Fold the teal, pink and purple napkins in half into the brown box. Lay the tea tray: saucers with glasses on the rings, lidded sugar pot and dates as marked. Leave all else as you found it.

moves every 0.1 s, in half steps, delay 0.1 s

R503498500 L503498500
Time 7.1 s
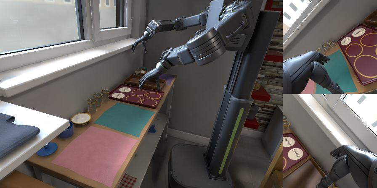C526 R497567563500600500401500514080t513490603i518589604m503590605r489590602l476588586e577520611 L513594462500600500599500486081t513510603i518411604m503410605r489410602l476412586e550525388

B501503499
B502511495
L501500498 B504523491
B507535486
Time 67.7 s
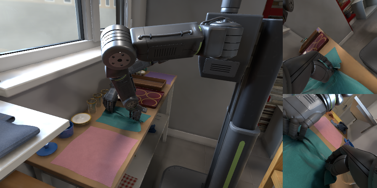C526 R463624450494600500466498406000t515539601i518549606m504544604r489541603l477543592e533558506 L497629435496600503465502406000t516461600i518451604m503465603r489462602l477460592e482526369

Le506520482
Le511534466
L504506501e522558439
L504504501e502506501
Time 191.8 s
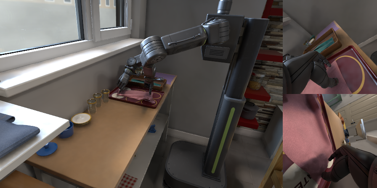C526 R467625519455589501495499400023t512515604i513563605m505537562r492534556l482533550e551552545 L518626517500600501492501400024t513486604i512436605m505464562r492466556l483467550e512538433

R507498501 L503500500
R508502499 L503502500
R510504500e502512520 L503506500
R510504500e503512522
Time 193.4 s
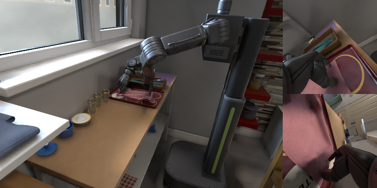C526 R468627518455589501495499400023t512515604i513563605m505537562r492534556l482533550e552553548 L518627516500600501493501400024t513486604i512436605m505464562r492466556l483467550e513539433

hold
hold
Rt500501500
R504490501t500505500i499495500e501502518 L503494500t500495500i500504500
R503484502e500502533 L503488500
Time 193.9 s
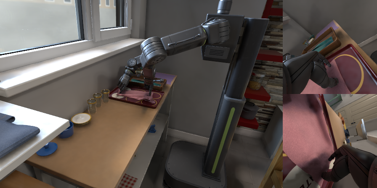C526 R468627518455589501495499400022t512515604i513563605m505537562r492534556l482533550e552554548 L518627516500600501493501400023t513485604i512436605m505464562r492466556l483467550e513539433

R502476501t500505500i500495500e499502547 L503478500i500504500
R503470500t500504500i500494500 L504472498t500496500i500504500
R504466498t500504500i500494500 L502466497i500504500
R505464496t500504500i500494500 L504464495t500496500i500504500
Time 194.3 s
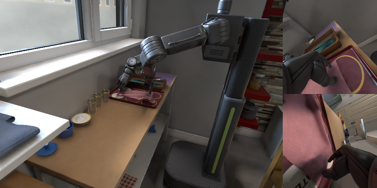C526 R467623518455589501495499400011t513522604i512555606m505536562r492534556l482533550e552554556 L518624516500600501492501400014t513479604i513442605m505464562r492466556l483467550e512537432

R505464496t500504500i501494500 L502464494t500496500i500504500
R504464498t500504500i501494500 L502464497t500496500i500504500
R504470498t500504500i501494500 L502468497t500496500i500504500
R506474499t500504500i501494500 L504474498t499496500i500504500
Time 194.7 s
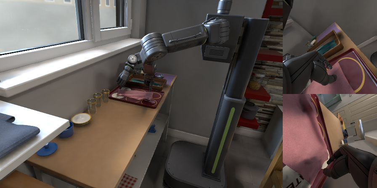C526 R467619517455589501495499400004t513526604i513549606m505537562r492534556l482533550e552552562 L518619515500600501493501400008t513475604i513446605m505464562r492466556l483467550e512533430

Rt500504500i501494499 Lt500496500i501504500
Rt500504500 L503492500t500496500i501505500
Rt500505500 Lt500496500i500505500
Rt500505500i500499500 Lt500496500i500504500
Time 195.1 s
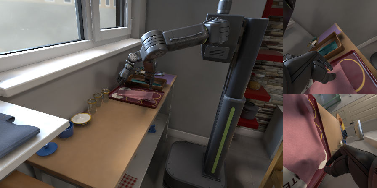C526 R467616517455589501495499400000t513531604i514543605m505537562r492534556l482533550e551551564 L518617515500600501493501400001t513471604i514451605m505464562r492466556l483467550e512532429

Rt500505500 Lt500496500i501505500
Rt500502499i500499500 Lt500496500i501505500
Rt501508497i501492497m500500499r500500499l500500499 Lt500496500
R504508501t501515494i502485494m500500497r500500497l500500498e499508492 L503508502t500496499i500505499e499508504
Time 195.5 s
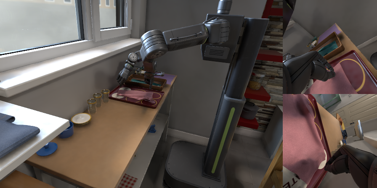C526 R467616517455589501495499400000t513533605i514544606m505537562r492534555l482533550e551551564 L518617515500600501493501400000t513467605i514456606m505464562r492466556l483467550e512532429

R504524501l501500498e497524490 L503524502t501488496i502512495m500500498r500500498l500500498e499522504
R503538500t501505499i500496499m500500497r500500497l501501498e497538490 L504540501i502513495m500500497e499538504
R503542500t501503499m500500497r500500498l501500498e498546496 L503544500t501495498i501505498r500500497l500500498e498544503
R503532500r500500498l500500498e497538498 L503534500t501495498m500500497l500500498e499536502
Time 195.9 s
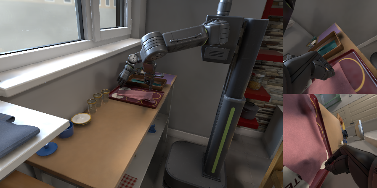C526 R467621517455589501495499400000t512535604i516542605m505537559r492534552l482533547e551555563 L518621515500600501492501400000t512465605i514457605m505464560r492466554l482467549e512537430

Rr500501498l500500498 Lr500500498l500500498
Rr500501499l500501499 Li501504498m500500498r500499498
Lt500496499l500499499
Rt501504498
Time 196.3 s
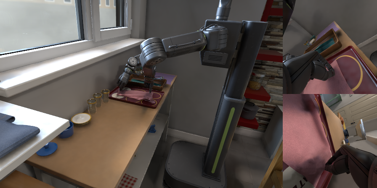C526 R467624517455589501495499400000t512534604i515542605m505537557r492534550l482534545e551558563 L518624515500600501492501400000t513465604i515457605m505464557r492466551l482467546e512539429

hold
Ri501497499l500500501 Li500504499
hold
Rt501504499i501498499m500500501r500500501 L503500502t500497498i500504499m500500501
R503498502t501501499i500502500m500500503r500500502l500500501 Lt500500499i500501500m500500502r500500502l500501502
R503498502500502500500t500496500i499507501m500500505r500499504l500500501 Lt500505500i499495500m500500504r500502503l500501503
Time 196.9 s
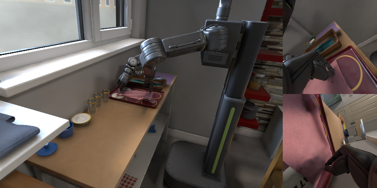C526 R467624517455589501495499400000t512532604i516541605m505536559r492534552l482534547e551558563 L518624515500600501492501400000t512466604i514456606m505464558r492466552l482466547e512540430

R503500502500504500500t500495500i498511501r500499504l500500501 L503500502t500506500i499493500m500500504l500501503
R503500502499504502500t500497500i499508501m500500503l500500501 L502500504t500506500i499493500r500500502
R503498502500504503500t500496500i498508499l500499503 Lt500505500i499494500r500500501l500500501
R505498504500504503500 L502500504t500505500i499495500m500500501
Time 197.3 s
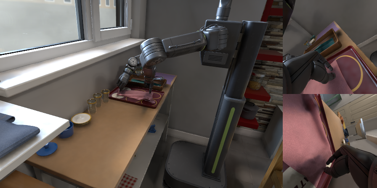C526 R467624517454589502493499400004t512527604i514551606m505536563r492533555l482533549e551558564 L518624515500600501492501400005t512473604i513448605m505464562r492467554l482467549e512540430

R505498504500504503500t501496500i499505499 Li500496500r500500501
R505498504500504503500t500495500i499505500 L503500502t501505500i500495500
R503498502500506503500t500496500i499505500 L503500502i500496500
Rt500495500i499506500l501500500 L502500504t501505500i500495500
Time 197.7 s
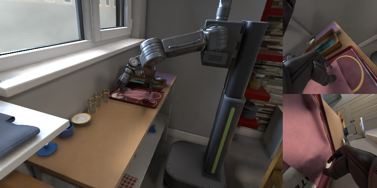C526 R467624518453588503491499400011t512523604i513556605m505536563r492533555l482533550e552558566 L518624515500600501492501400012t513478604i513444605m505464563r492467555l482467550e512540430

R503500502500506503500 L502500504
Rt501495500i500505500 Lt500505500i500495500
R503500502500504503500 L503500502
R503500502499504502500t500495500i500504500 L505502504t500504501i500496500
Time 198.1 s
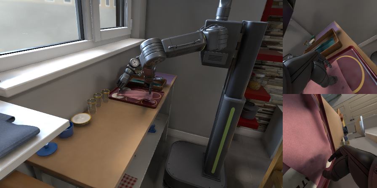C526 R467624518452588504489499401019t513518604i512562605m505536563r492533555l482533550e552558566 L518625516500600501492501400019t513482604i513438605m505464563r492467555l482467550e512540431

R503500502499504502500
R503504502500504500500 L502506504t500502500
R503508502 L503510502
R504512501 L503514502
